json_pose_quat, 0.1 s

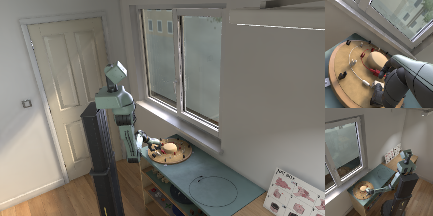R 203 531 61, 10 4 -99, 93 36 11, 8, tips 22 37 129, 24 76 131, 8 53 89, -13 49 80. Base. Camera 434 -1442 1381, -7 91 -41, 100 5 -6
{"arm": {"position": [0.203, 0.531, 0.061], "rotation": [0.030, 0.564, 0.824, 0.043], "gripper": 0.008, "thumb": [0.022, 0.037, 0.129], "index": [0.024, 0.076, 0.131], "middle": [0.008, 0.053, 0.089], "ring": [-0.013, 0.049, 0.080]}, "base": [0.000, 0.000, 0.000]}

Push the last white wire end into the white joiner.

{"arm": {"position": [0.200, 0.538, 0.056], "rotation": [0.031, 0.568, 0.822, 0.043]}}
